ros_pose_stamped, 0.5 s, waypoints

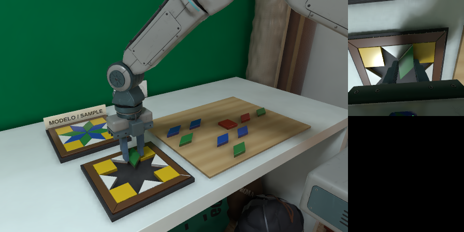R 547 384 39, 0 -1 -100, 1 -100 1, 34. Base. Camera 14 617 418, 75 -52 -42, -57 -82 0
pose: {position: {x: 0.5475, y: 0.3836, z: 0.0389}, orientation: {x: 1.000, y: 0.005, z: 0.002, w: 0.005}}
gripper: {position: 0.0342}
base: {forward: 0.0000, left: 0.0000, turn_left: 0.000}

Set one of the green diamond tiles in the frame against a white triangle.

pose: {position: {x: 0.5480, y: 0.3830, z: 0.0314}, orientation: {x: 1.000, y: 0.003, z: 0.002, w: 0.004}}
gripper: {position: 0.0313}
base: {forward: -0.0009, left: 0.0000, turn_left: 0.000}
